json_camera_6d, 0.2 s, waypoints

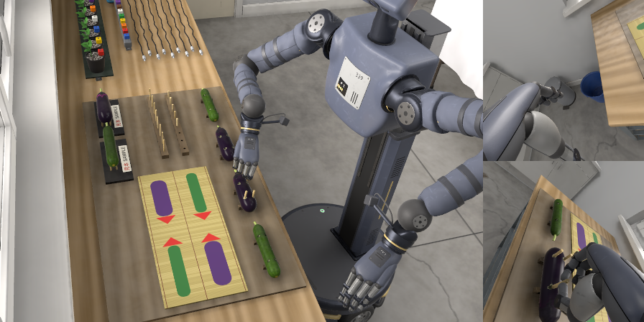R 19 48 1691, -16 77 62, -1 63 -78, 0, tips 17 35 106, 19 53 108, 7 44 70, -10 41 62, -22 40 56. L 279 296 1268, -6 72 69, 76 -41 50, 96, tips 15 12 123, 21 -106 124, 4 -106 125, -13 -107 122, -28 -104 102. Base. Camera 2042, 6 -72 -69
{"right": {"position": [0.019, 0.048, 1.691], "rotation": [0.986, 0.134, 0.095, -0.011, 0.629, -0.777], "gripper": 0.000, "thumb": [0.017, 0.035, 0.106], "index": [0.019, 0.053, 0.108], "middle": [0.007, 0.044, 0.070], "ring": [-0.010, 0.041, 0.062], "little": [-0.022, 0.040, 0.056]}, "left": {"position": [0.279, 0.296, 1.268], "rotation": [-0.650, -0.552, 0.523, 0.758, -0.414, 0.505], "gripper": 0.096, "thumb": [0.015, 0.012, 0.123], "index": [0.021, -0.106, 0.124], "middle": [0.004, -0.106, 0.125], "ring": [-0.013, -0.107, 0.122], "little": [-0.028, -0.104, 0.102]}, "base": [0.000, 0.000, 0.000]}

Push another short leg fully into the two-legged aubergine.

{"right": {"position": [0.018, 0.052, 1.694], "rotation": [0.987, 0.132, 0.092, -0.011, 0.623, -0.782], "gripper": 0.000, "thumb": [0.017, 0.037, 0.105], "index": [0.019, 0.052, 0.107], "middle": [0.006, 0.044, 0.071], "ring": [-0.010, 0.041, 0.062], "little": [-0.021, 0.040, 0.056]}, "left": {"position": [0.279, 0.296, 1.268], "rotation": [-0.650, -0.552, 0.523, 0.758, -0.414, 0.505], "gripper": 0.096, "thumb": [0.015, 0.012, 0.123], "index": [0.021, -0.106, 0.124], "middle": [0.004, -0.106, 0.125], "ring": [-0.013, -0.107, 0.122], "little": [-0.028, -0.104, 0.102]}, "base": [0.000, 0.000, 0.000]}
